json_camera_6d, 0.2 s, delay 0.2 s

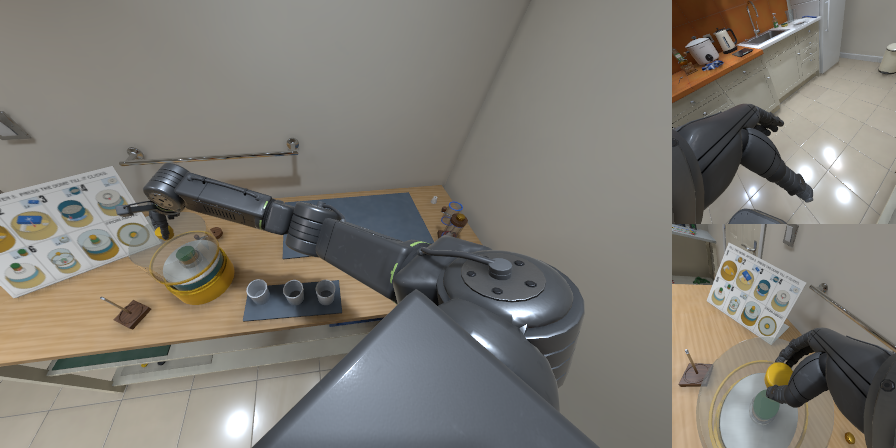R -445 15 574, -28 80 53, -67 -56 49, 29, tips 12 16 104, 20 56 105, 5 58 105, -9 36 47, -18 35 42. L -461 356 267, -39 49 78, 24 -76 60, 81, tips 13 10 103, 18 -89 104, 3 -90 105, -11 -90 102, -24 -88 86. Base. Head -40 49. Camera 702, 0 -66 -75
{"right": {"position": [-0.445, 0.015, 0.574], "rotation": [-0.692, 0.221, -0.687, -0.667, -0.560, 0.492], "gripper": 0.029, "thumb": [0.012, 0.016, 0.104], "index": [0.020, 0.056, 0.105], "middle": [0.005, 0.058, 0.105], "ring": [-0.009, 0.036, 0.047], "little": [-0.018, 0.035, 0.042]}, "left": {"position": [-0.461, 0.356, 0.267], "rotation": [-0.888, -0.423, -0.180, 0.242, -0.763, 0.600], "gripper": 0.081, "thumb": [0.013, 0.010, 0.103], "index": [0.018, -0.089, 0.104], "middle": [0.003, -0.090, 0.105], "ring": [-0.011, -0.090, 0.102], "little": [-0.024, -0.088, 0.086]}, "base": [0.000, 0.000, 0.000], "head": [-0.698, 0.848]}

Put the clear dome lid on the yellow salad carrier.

{"right": {"position": [-0.443, 0.020, 0.580], "rotation": [-0.692, 0.221, -0.687, -0.667, -0.560, 0.491], "gripper": 0.014, "thumb": [0.016, 0.052, 0.090], "index": [0.018, 0.039, 0.099], "middle": [0.004, 0.041, 0.097], "ring": [-0.009, 0.036, 0.047], "little": [-0.018, 0.035, 0.042]}, "left": {"position": [-0.461, 0.356, 0.267], "rotation": [-0.887, -0.424, -0.181, 0.242, -0.762, 0.601], "gripper": 0.081, "thumb": [0.013, 0.010, 0.103], "index": [0.018, -0.089, 0.104], "middle": [0.003, -0.089, 0.105], "ring": [-0.011, -0.090, 0.102], "little": [-0.024, -0.088, 0.086]}, "base": [0.000, 0.000, 0.000], "head": [-0.698, 0.848]}
